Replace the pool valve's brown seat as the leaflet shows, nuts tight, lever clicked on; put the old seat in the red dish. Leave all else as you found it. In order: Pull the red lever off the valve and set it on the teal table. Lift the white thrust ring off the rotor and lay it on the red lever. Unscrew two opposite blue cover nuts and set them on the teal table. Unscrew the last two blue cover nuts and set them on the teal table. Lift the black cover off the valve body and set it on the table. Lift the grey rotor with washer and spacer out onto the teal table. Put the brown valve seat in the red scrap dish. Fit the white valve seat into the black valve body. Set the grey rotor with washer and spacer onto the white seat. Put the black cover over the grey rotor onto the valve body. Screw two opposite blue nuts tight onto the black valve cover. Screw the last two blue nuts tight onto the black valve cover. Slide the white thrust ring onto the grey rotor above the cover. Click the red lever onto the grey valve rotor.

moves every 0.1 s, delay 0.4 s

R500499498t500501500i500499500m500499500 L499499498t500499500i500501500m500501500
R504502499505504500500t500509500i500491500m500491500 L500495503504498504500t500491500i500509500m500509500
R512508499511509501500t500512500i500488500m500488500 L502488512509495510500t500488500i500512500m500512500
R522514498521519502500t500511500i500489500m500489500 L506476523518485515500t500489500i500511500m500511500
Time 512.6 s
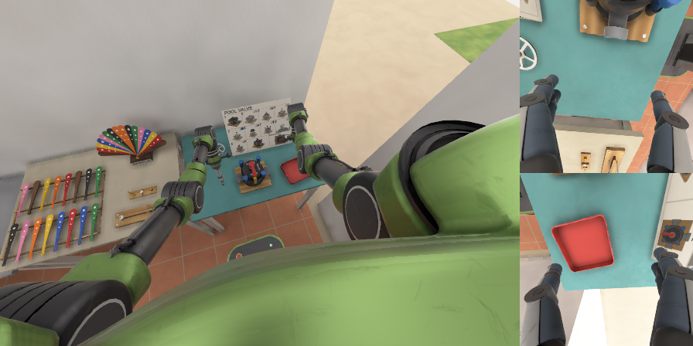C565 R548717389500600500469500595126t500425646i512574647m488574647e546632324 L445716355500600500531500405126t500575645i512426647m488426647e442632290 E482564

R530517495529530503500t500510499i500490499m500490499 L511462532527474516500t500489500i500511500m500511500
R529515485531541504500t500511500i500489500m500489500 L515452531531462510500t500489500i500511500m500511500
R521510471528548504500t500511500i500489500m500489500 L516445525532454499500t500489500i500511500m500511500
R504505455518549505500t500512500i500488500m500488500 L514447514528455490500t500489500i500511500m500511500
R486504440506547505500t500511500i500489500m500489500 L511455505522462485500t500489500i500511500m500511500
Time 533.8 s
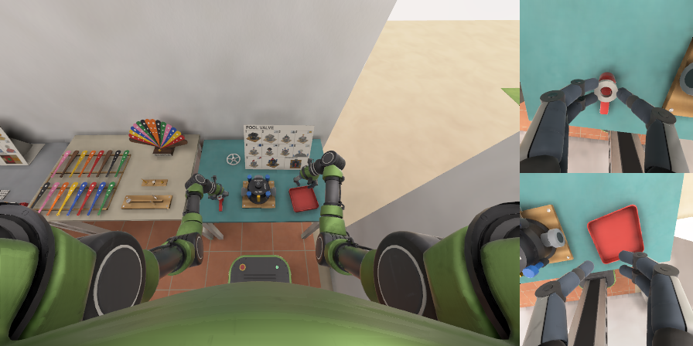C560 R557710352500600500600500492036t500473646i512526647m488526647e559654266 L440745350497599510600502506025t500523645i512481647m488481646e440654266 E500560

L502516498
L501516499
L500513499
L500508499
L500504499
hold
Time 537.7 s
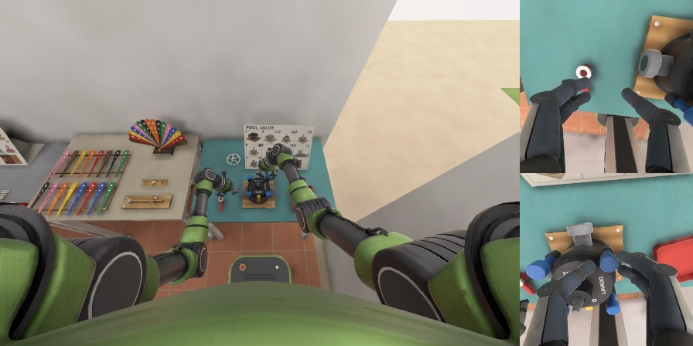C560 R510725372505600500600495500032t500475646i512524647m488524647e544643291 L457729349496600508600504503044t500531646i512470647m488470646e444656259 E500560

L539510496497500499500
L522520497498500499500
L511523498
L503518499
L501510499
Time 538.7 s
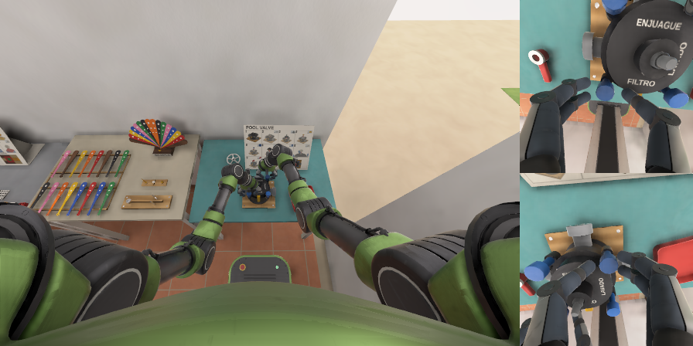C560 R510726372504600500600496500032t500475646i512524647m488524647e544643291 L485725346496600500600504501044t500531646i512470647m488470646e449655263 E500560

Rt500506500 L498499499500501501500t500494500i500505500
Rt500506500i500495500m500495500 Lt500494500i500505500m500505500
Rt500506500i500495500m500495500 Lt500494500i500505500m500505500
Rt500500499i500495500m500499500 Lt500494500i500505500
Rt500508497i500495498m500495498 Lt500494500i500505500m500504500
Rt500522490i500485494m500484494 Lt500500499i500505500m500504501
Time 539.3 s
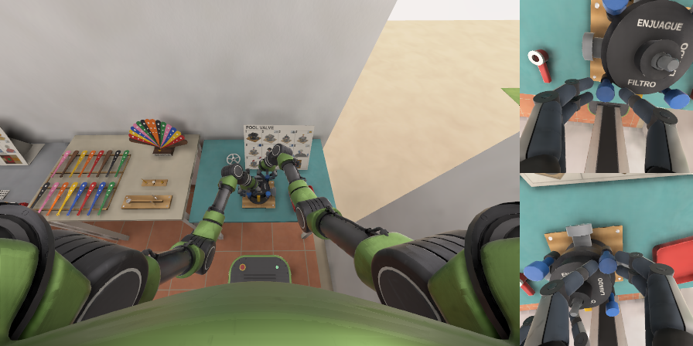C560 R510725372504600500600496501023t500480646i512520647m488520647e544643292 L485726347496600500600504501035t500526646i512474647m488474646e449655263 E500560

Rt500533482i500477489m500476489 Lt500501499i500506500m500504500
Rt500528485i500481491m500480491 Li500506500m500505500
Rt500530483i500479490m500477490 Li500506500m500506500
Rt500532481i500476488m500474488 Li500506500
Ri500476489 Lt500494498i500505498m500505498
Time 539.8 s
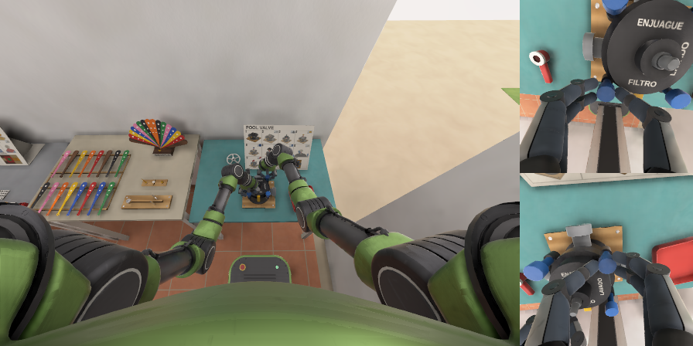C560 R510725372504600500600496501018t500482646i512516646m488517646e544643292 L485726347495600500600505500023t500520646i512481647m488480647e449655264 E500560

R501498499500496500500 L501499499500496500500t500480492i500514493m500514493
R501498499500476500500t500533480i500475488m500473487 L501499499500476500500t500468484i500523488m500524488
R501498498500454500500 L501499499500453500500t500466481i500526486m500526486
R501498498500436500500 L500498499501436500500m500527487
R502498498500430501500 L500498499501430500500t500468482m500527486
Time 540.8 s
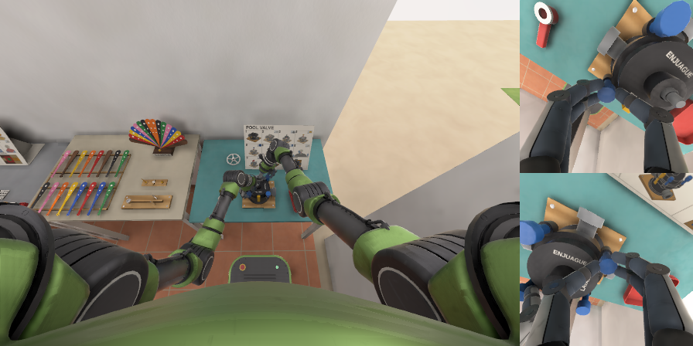C560 R510726372504600503580495560016t500484645i512515646m488517646e541636302 L485726347495600496580506560015t500519644i512488646m488485646e448656257 E500560

hold
R501498500500501500500t500529484i500479490m500477489 L502498500500502500500t500473486i500522489m500524489
R501498500500507500500t500513495i500491497m500490497 L501498500500507500500t500488495i500510496m500510496
R501498500501525500500t500499500i500501500m500501500 L501498500500526500500t500501500i500499500m500499500
R501498500501545500500t500498500i500502500m500502500 L502498499500546500500t500502500i500498500m500498500
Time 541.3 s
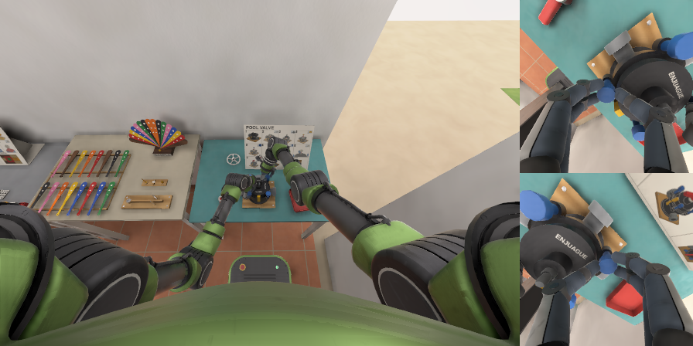C560 R511726372503600503565496576016t500484644i512515646m488517646e539629309 L485726347497600497565505576015t500519644i512488646m488485646e448656254 E500560

R500499500501562501500t500498500i500503500m500503500 L502498499500563499500t500503500i500498500m500498500
R499499500500569501500t500498500i500504500m500503500 L501499498500569499500t500502500i500498500m500498500
R493499499500555501500t500499499i500503500 L495499499500555498500m500498500
R487498499500534501500t500500499 L488499500
R487498504i500501500 L485499506500515499500
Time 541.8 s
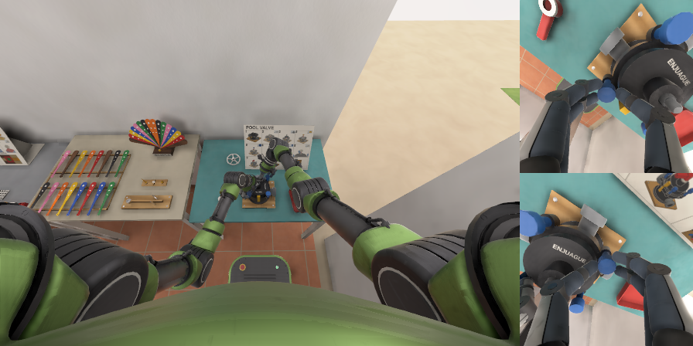C560 R511725373505600503583495555021t500480645i512517646m488519646e540634305 L485726347495600497584506555021t500522644i512485647m488483647e448656256 E500560

R493499510i500501500 L488499511
R503499512 L497500513t500495499
R511499511m500493499 L507500511t500492498
R518499507m500491498 L515500506t500491498
R521499500m500492498 L520500500t500493498
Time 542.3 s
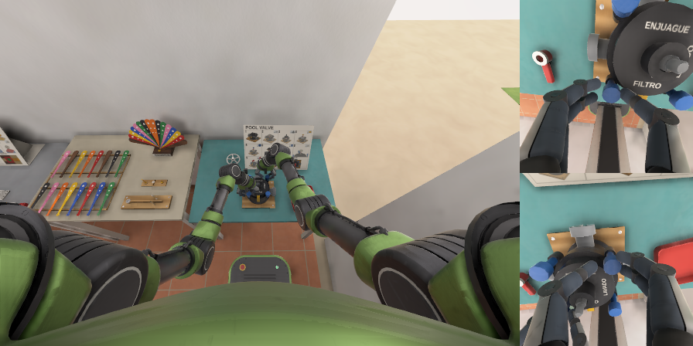C560 R508725373505600500600495501029t500479644i512522646m488526647e542642293 L482725347496600500600504501029t500529645i512484647m488481647e448655263 E500560

R517499491t500499500m500497499 L519499491t500499500i500494500m500497500
R510499482t500498501m500502500 L514499483t500501501
R505499477i500501500m500503501 L508499477
R503500473 L502499475t500501501m500506498
R498501475t500506499 L494499479m500509498
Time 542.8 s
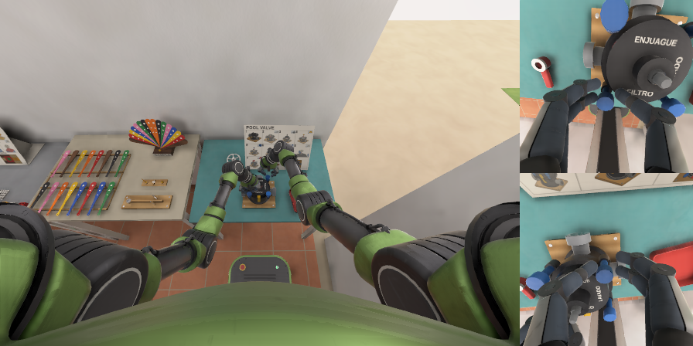C560 R513725376504600500600496500025t500479644i512522646m488519646e544640296 L486726350495600500600505500022t500520643i512484647m488479647e450654267 E500560

R492501482t500509498 L487499483m500508498
R485501491t500510498 L481500491i500506499m500503500
R480500499t500507499 L479499499m500499500
R481500508t500501500 L483500508t500501501i500501500m500498501
R485499515t500497501 L491500514
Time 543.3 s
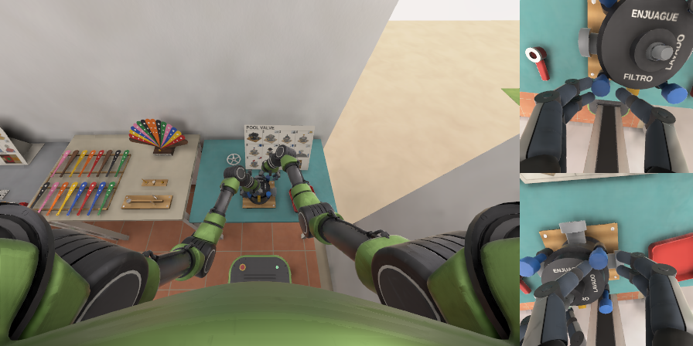C560 R514725369504600500600496500033t500472646i512522646m488522646e547646288 L487725343495600500600505500029t500522644i512474648m488478646e450655261 E500560

R492498520i500498500 L495500520
R497499522i500494499 L496501524
R506499519i500492499 L501501522t500492499
R512499515i500492499 L508502515t500490498
R518499507i500498500m500494499 L515501506t500489498
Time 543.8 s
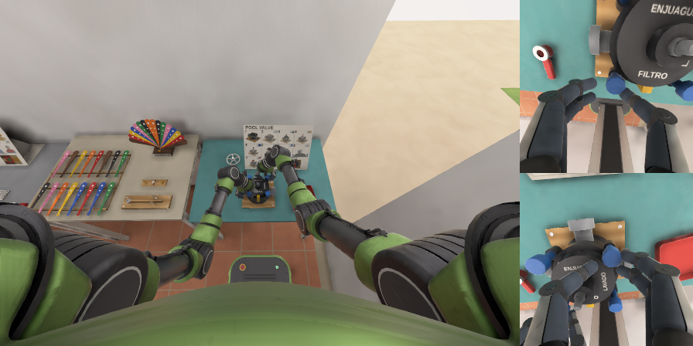C560 R508725371505600500600495500030t500478645i512529647m488522646e543644291 L481725345496600499600504500033t500528646i512478647m488478647e447655261 E500560

R521499499m500494499 L520499498t500493498
R517498489i500502500m500498499 L519498490t500500499
R510498482 L515498483t500503501
R505498478m500501500 L508499478t500504501
R503500474 L502499476
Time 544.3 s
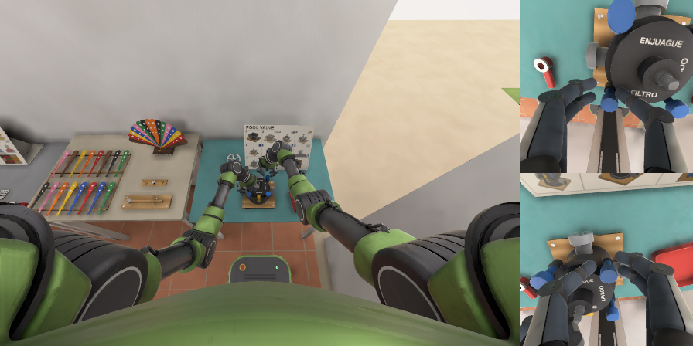C560 R512725376504600500600496501028t500477646i512521646m488523647e544640296 L484726350495600499600505500026t500521645i512478647m488478647e450654266 E500560

R498500477t500507498 L494499479m500509498
R491500484t500510498 L487499483m500508498
R484500492t500510497 L481500490m500502499
R480500499t500507498 L479499499i500504499m500499500
R481500507t500501500 L483500508i500501499
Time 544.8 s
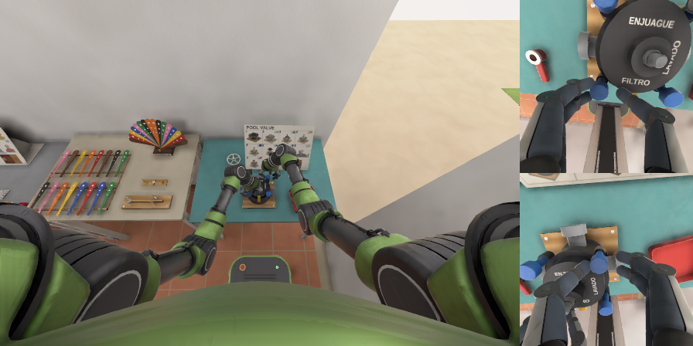C560 R514725371504600500600496501036t500470647i512522646m488522646e546645289 L488725345495600500600505500031t500523645i512474648m488475647e450655262 E500560

R486499515t500497501 L491500515
R492499520 L495500521
R498499522i500494499 L496500525
R506500519i500492499 L501501522t500492499
R512499515i500493499 L508501514t500490498
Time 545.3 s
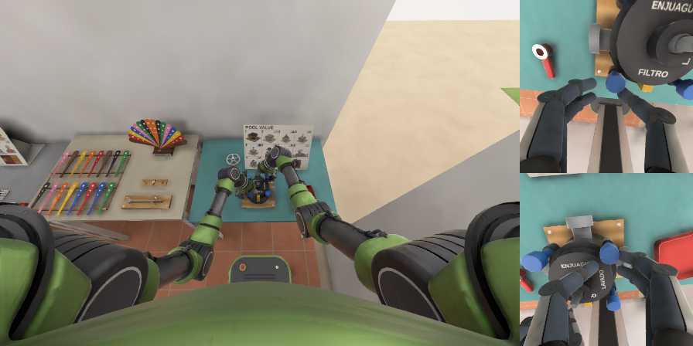C560 R508725370505600500600495501028t500480644i512526647m488522646e543645289 L481725343496600500600504500031t500526646i512478646m488478646e447656260 E500560

R518499508i500498500m500494499 L516500506t500490498
R521498499m500495499 L521499498t500493498
R517498489i500501500m500498500 L519498490t500499500
R510498482m500501500 L514498483t500503501
R505499478i500501500m500501500 L507499478
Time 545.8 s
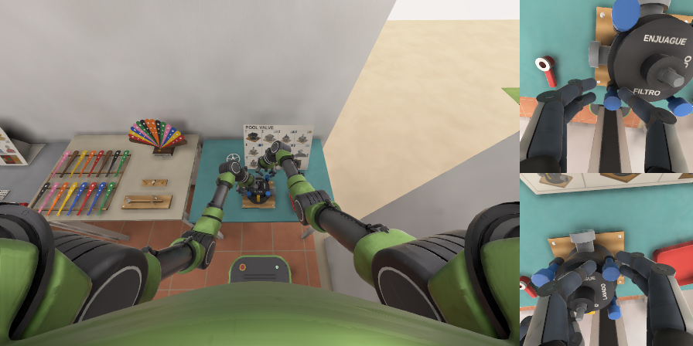C560 R510725376504600500600496501029t500477645i512521646m488525647e542640296 L482725350495600499600505500029t500524645i512478646m488478646e449654266 E500560

R503500474 L502499476m500506499
R498501477t500507499 L494499479m500508498
R491500483t500510499 L487499484i500502500m500507499
R484500492t500510498 L482500491i500505500m500502500
R479499499 L479500499m500499500
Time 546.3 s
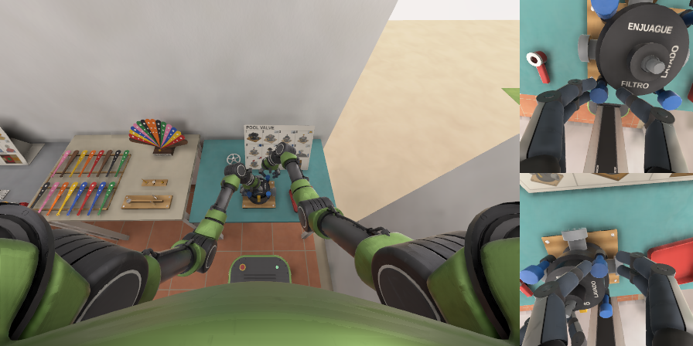C560 R514725373504600501600496500036t500470646i512522646m488522646e546643291 L488725346495600500600505500031t500523645i512477646m488472648e450654264 E500560

R481500508t500500499 L484501507i500501500
R486500515t500497501 L491500514
R492499520t500497501 L495500520
R498499522i500494499 L496500524t500496499
R506499519i500492498 L501500522t500492499
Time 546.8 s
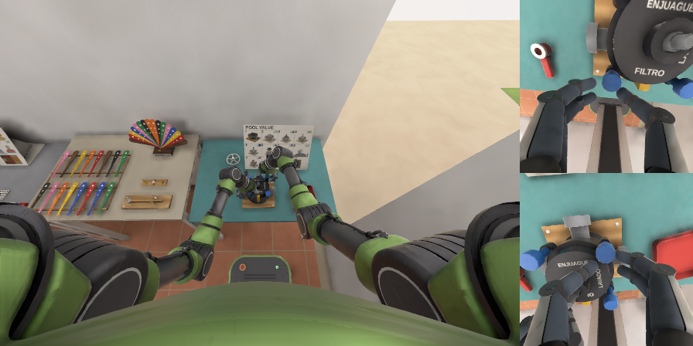C560 R509725369504600500600496501026t500480645i512523647m488523646e544646288 L482725343495600500600505500028t500524646i512478647m488478646e447656260 E500560

R513499515i500493499 L508501515t500490498
R518499507i500498500m500494499 L516500506t500489498
R521499499i500501500m500494499 L521499499t500493498
R517498489m500498500 L519498490t500499500
R510498482i500501500 L514498483t500503501
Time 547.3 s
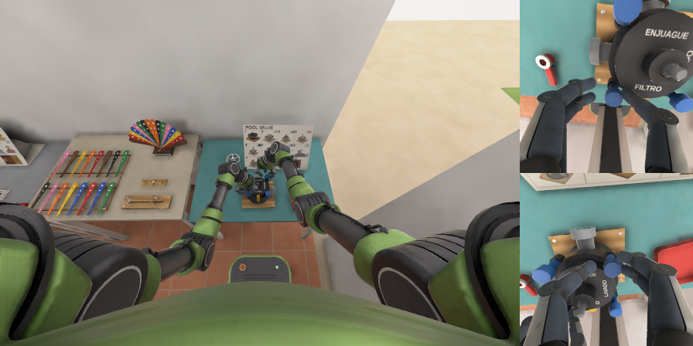C560 R508725376505600500600495501031t500477645i512523646m488527647e542641296 L481725350496600500600504500033t500528646i512478647m488477646e448654266 E500560

R505498478m500501500 L507499478t500504501m500502500
R503500474m500501500 L502499476
R498500477t500507498 L494499479m500508499
R492500484t500510498 L488499484m500507499
R489500498t500510498 L490500497i500505499m500502500
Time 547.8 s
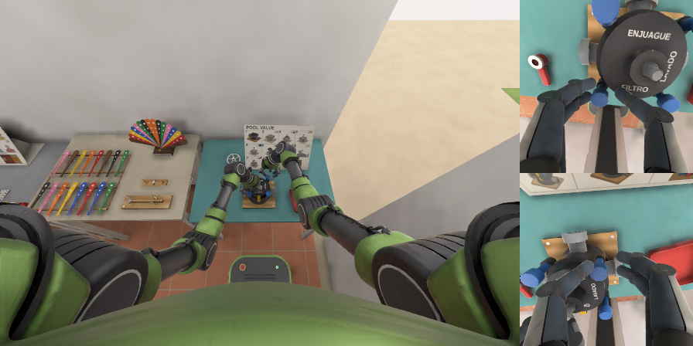C560 R514725374504600501600496500034t500472647i512522646m488522646e545642293 L488725348495600500600505500030t500522645i512478647m488471647e450654266 E500560

R489500511t500507498 L495499511i500504499
R492500515t500501500 L499500515i500501500m500499500
Rt500498501 Lm500499500
Rt500497501
hold
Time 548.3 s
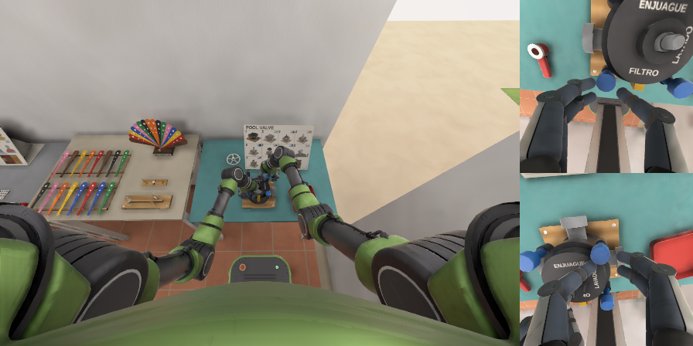C560 R512725370505600500600495501027t500478645i512522646m488522646e545646288 L485725344495600500600505500028t500523645i512477647m488479647e448655261 E500560

Rt500499500
hold
hold
hold
R500500500
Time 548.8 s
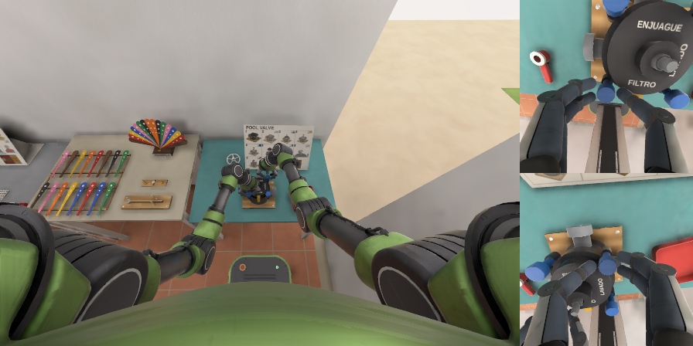C560 R510725372505600500600495501029t500477645i512522646m488522646e544643291 L485725346495600500600505500029t500523645i512477647m488478647e449655263 E500560

R501500500
R501500499
hold
hold
hold
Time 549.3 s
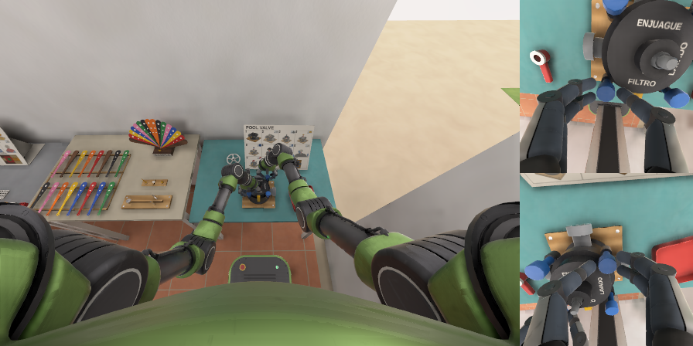C560 R510725372504600500600496501029t500477645i512522646m488522646e544643292 L485725346495600500600505500029t500523645i512477647m488478647e449655263 E500560

L500500499
hold
R496499499 L496500499
R490499499 L489499499
R487499502 L485499502
R491499509 L486499509
R499499513 L492500513
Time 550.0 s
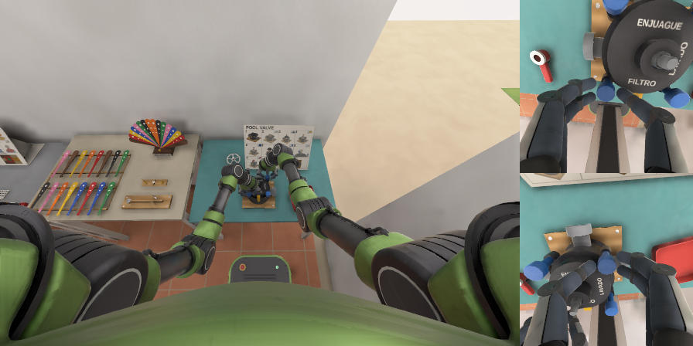C560 R511725373504600500600496501029t500477645i512522646m488522646e544643292 L485725346495600500600505500029t500523645i512477647m488478647e449655263 E500560

R508499513m500496499 L502500513t500493499
R515499510m500493499 L511501508t500491498
R520499504m500493499 L519500502t500492498
R520499495m500497500 L521499495t500497499
R513498486m500500501 L517498487t500501501
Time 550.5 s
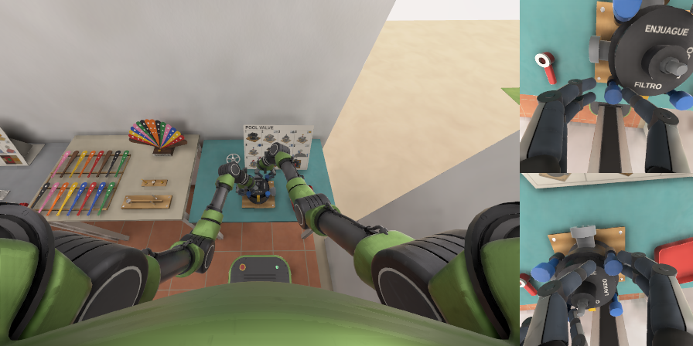C560 R508725375505600500600495501032t500477645i512523647m488528647e542641295 L481725349496600500600504500035t500530647i512477647m488478647e448654265 E500560

R507498480m500501500 L511498480
R504499475m500501500 L504499476t500502501
R501500474t500505499 L498499477t500501500m500508498
R495500479t500509498 L490499481m500509498
R488500487t500511498 L484500486i500504499m500505499
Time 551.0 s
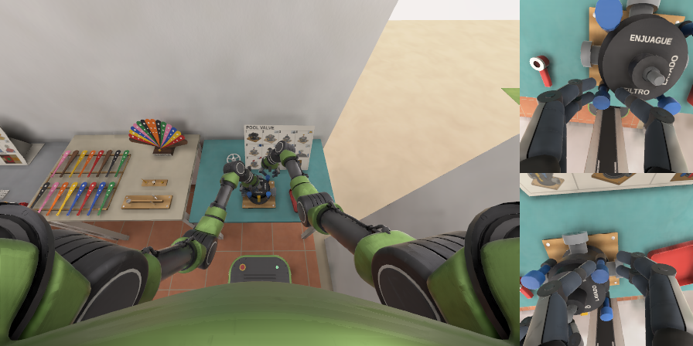C560 R514725375504600500600496501030t500475646i512523646m488521647e545642294 L487725349495600500600505500029t500521645i512477647m488473648e450654266 E500560

R481500495t500509498 L480500494m500501500
R480500503 L481500503m500499500
R483500511t500499500 L487500512
R489499518t500497501 L493500518
R495499522 L495500523m500499500
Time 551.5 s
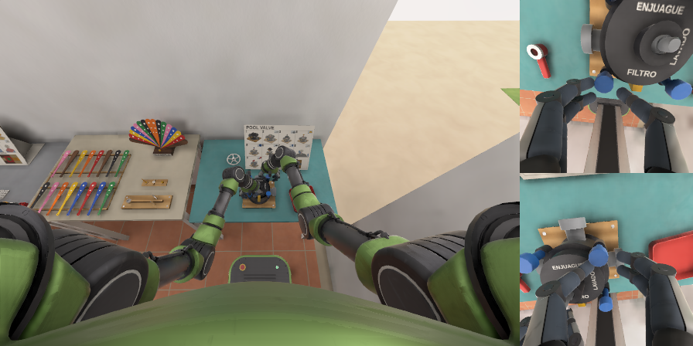C560 R513725369504600500600496501030t500476645i512523646m488522647e546646287 L486725343495600500600505500029t500523646i512476647m488479646e449655260 E500560

R501499521i500493499 L498500523t500494499
R509499517i500492499 L505501518t500490498
R515499511i500497499m500495499 L512501510t500489498
R520499503m500494499 L519500502t500490498
R520498494i500501500 L521498494t500497499
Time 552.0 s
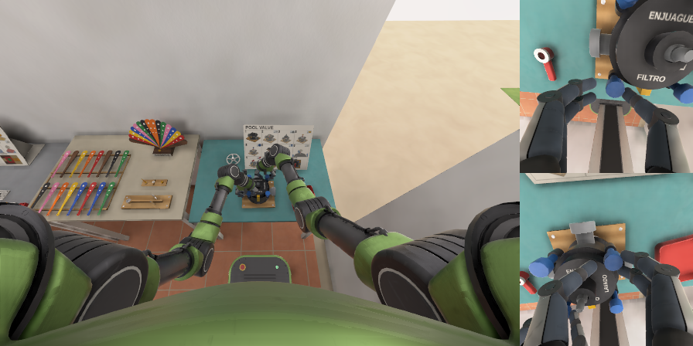C560 R507725373505600500600495501031t500477645i512528647m488524647e542643294 L481725347496600500600504500036t500531647i512478647m488478646e447655264 E500560

R514498486m500499500 L517498487t500502500
R507498480m500501500 L511498481
R504500476m500501500 L504499477t500503501
R501500475 L498499477m500508499
R495501479t500509498 L490499481m500509499
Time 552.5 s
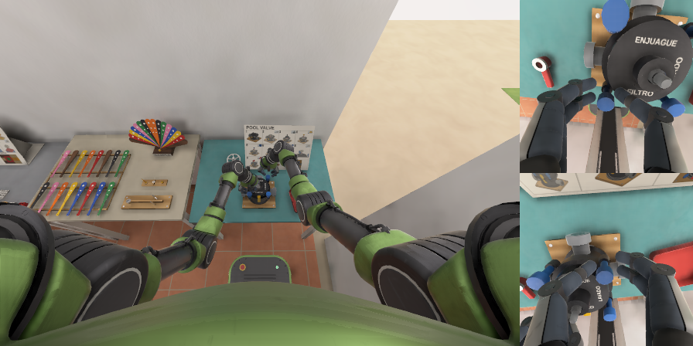C560 R513725376504600500600496501028t500477645i512521646m488522647e545641295 L486725350495600500600505500025t500520645i512478647m488478646e451654266 E500560

R488500487t500510498 L484500486i500503499m500505499
R481500495t500509498 L480500494i500504499m500501500
R480500503 L481500503m500498500
R483500511t500499500 L487500512
R489499518t500497501 L494500518
